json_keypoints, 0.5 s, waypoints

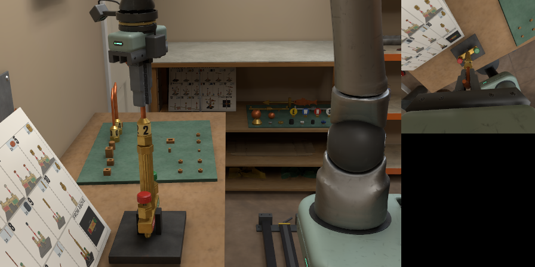R 444 102 289, -1 0 -100, -43 -90 0, 8. Base. Camera 291 985 549, 5 -94 -35, -100 -5 -2
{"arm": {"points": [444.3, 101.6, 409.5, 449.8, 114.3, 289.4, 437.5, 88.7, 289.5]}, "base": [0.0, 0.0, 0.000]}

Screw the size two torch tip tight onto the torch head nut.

{"arm": {"points": [444.4, 101.5, 409.5, 453.0, 105.1, 289.4, 434.3, 97.9, 289.5]}, "base": [-0.1, 0.0, 0.000]}
